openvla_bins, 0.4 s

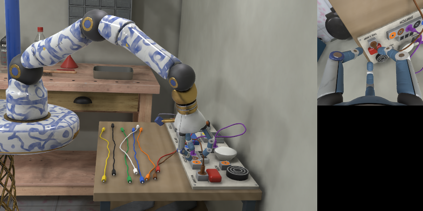R 110 139 1173, 19 86 48, 66 -47 58, 41, tips 0 -28 146, 25 15 146, -26 14 147. Base. Camera 562, 6 -96 -27

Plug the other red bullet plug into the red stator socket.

102 95 141 108 93 127 75 128 128 128 128 128 128 128 128 128 128 128 128
